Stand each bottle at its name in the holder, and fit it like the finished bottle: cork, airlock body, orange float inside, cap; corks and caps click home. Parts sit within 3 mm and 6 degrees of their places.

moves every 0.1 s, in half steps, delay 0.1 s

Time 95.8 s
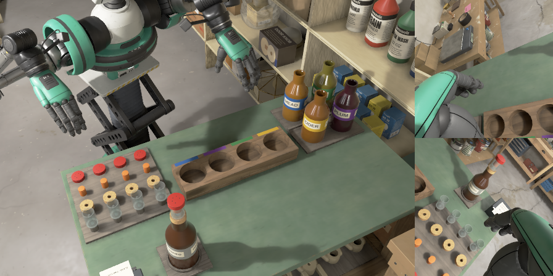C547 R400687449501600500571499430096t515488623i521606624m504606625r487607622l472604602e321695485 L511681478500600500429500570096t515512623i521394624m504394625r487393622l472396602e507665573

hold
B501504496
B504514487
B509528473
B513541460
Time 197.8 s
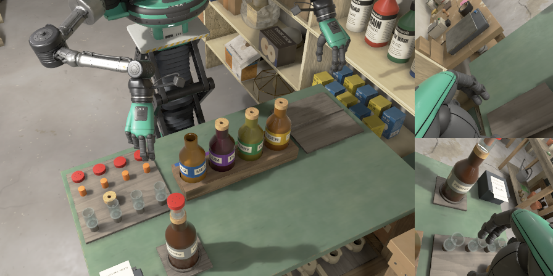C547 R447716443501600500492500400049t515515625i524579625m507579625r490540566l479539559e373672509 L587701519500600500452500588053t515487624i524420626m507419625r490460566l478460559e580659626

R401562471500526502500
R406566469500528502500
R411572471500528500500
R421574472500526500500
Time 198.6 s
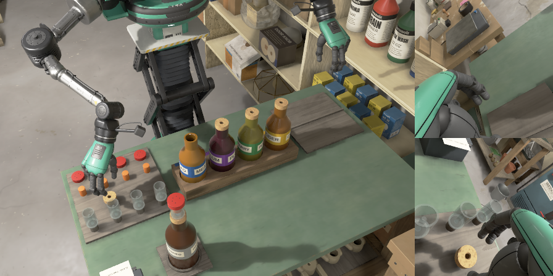C547 R417741433500600500460500408049t515515625i524579625m507579625r490540566l479539559e366677515 L587701519500600500452500588053t515487624i524420626m507419625r490460566l478460559e580658626

R496504498500502500500
hold
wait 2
R500512500
R500526498
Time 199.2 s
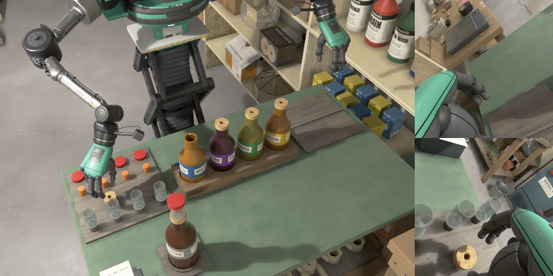C547 R417742433500600500460500409049t515515625i524579625m507579625r490540566l479539559e366677515 L587701519500600500452500588053t515487624i524420626m507419625r490460566l478460559e580658626

R500542498
R500548498t500502500i500498500m500498500e510510497
R500542500t500505500
R500528500t500502500
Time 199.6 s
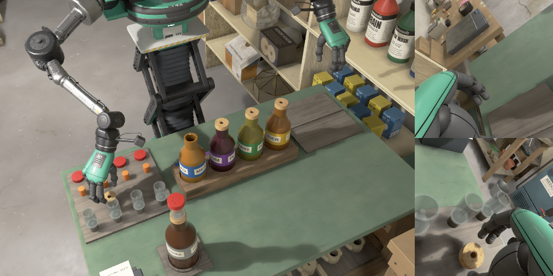C547 R417750432500600501460500409047t515516625i524578625m507578625r490540566l479539559e368680514 L587701519500600500452500588053t515487624i524420626m507419625r490460566l478460559e580659626

R500512500
hold
hold
Rt500503500i500497500m500498500
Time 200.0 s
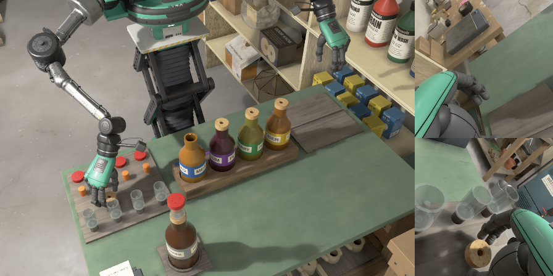C547 R417753432500600500460500409044t515517625i524577625m507577625r490540566l479539559e369680514 L587701519500600500452500588053t515487624i524420626m507419625r490460566l478460559e580659626

Rt500505500i500495500m500495500
Ri500495500
Rt500505500i500495500m500495500
Rt500505500i500495500m500495500
Rt500499500i499500500
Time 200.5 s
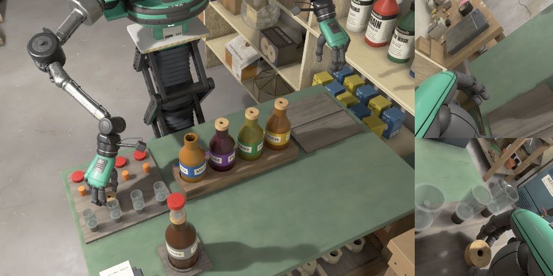C547 R417753432500600500460500409034t515522625i524571626m507571625r490540566l479539559e369680514 L587701519500600500452500588053t515487624i524420626m507419625r490460566l478460559e580659626

Rt500504499i499498500m500499500
Rt501509498i499496499m500498499r500501498l500501499
Rt501514497i500494499m500497499r500500497l501500497
Rt501510498i500495499
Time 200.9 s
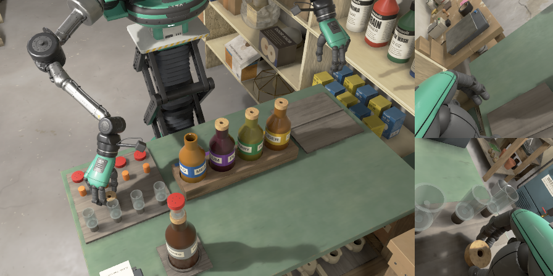C547 R417753432500600500460500409033t515523624i524571626m507570625r490540564l479539558e369680514 L587701519500600500452500588053t515487624i524420626m507419625r490460566l478460559e580659626

Rt501510498i500494499m500496499r500500497l501501497
Rr500500497l501501497
Rt501510498m499495498
Rt501511498r500500497l500500498
Rl500500498
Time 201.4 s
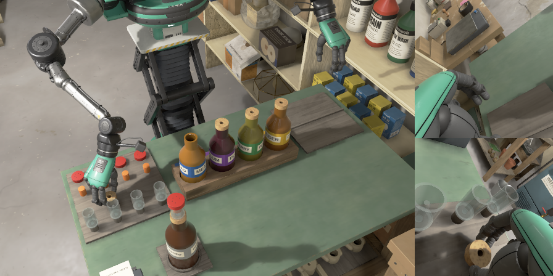C547 R417753432500600500460500409032t515523624i524571626m506570625r490540561l479540554e369680514 L587701519500600500452500588053t515487624i524420626m507419625r490460566l478460559e580659626

Rr500501497l500500498
R502494502i499494499l500501498
R502486504500498500500
R506468508500494500500r500501498
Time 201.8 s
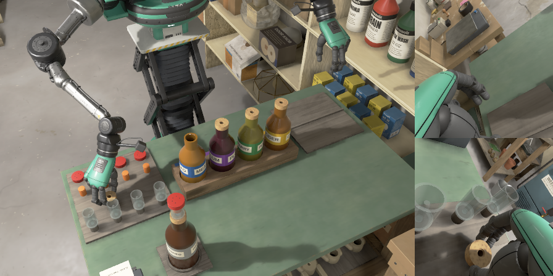C547 R417752433500600500460500409032t515523624i524571626m506570625r490541558l479540552e368680514 L587701519500600500452500588053t515487624i524420626m507419625r490460566l478460559e580659626

R513446515500488500500
R527426523500482500500t501512498r500501499l500501499
R540416530500478500500r499502499
R552414531500476500500t501513497i499493498m501495498
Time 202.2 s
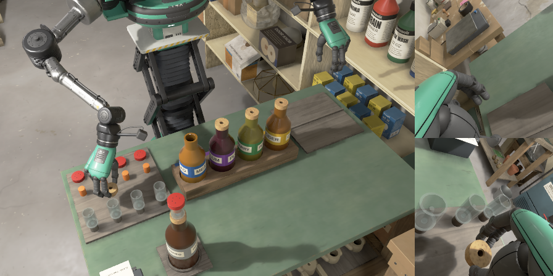C547 R420741436500600500468500405032t515523624i524571626m506570625r490542556l478541551e364676515 L587701519500600500452500588053t515487624i524420626m507419625r490460566l478460559e580659626

R563416525502476500500
R571420524502476500500
R577424520502476500500m500494499e523480481
R579426518500478500500
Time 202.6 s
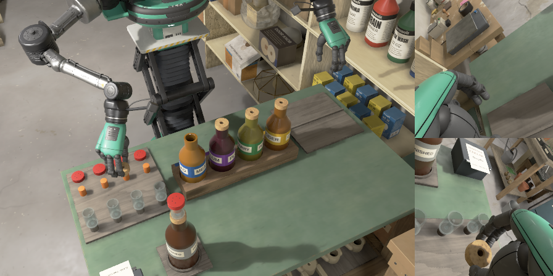C547 R433725441499600500485500401032t515523624i524571625m507570625r490543556l478542551e366672513 L587701519500600500452500588053t515487624i524420626m507419625r490460566l478460559e580659626

R581428518500478498500
R585434519500478498500
R587436517502476500500
R591442517502476500500
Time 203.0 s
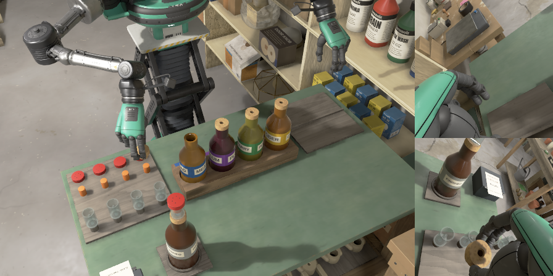C547 R450711445500600500500500400032t515523624i524571625m507570625r490543556l478542551e375670508 L587701519500600500452500588053t515487624i524420626m507419625r490460566l478460559e580658626

R593446519500474500500e557484475
R591456521500474498500e555484479
R585466521500472500500e553486483
R569476518500476500500
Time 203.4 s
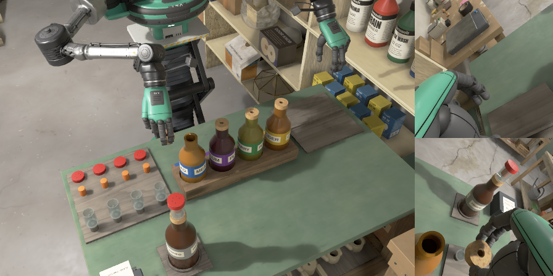C547 R468701448500600501518501402032t515523624i524571625m507570625r490543556l478542551e386667503 L587701519500600500452500588053t515487624i524420626m507419625r490460566l478460559e580659626

R547488513500482500500
R524496507500490498500
R510498503
hold
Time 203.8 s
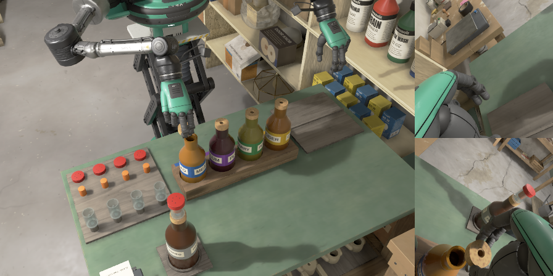C547 R477699450499600501529501404032t515523624i524571625m507570625r490543556l478542551e390667502 L587701519500600500452500588053t515487624i524420626m507419625r490460566l478460559e580658626

hold
hold
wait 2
R498500500
hold
